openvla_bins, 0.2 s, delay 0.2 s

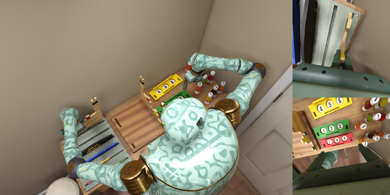R 269 -79 1350, 0 50 87, 83 -48 28, 104. L -404 189 1388, -3 46 89, -63 -69 34, 9. Base. Camera 2168, -1 -49 -87

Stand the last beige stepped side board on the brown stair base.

128 128 128 128 128 128 241 150 124 116 127 115 101 0 128 128 128
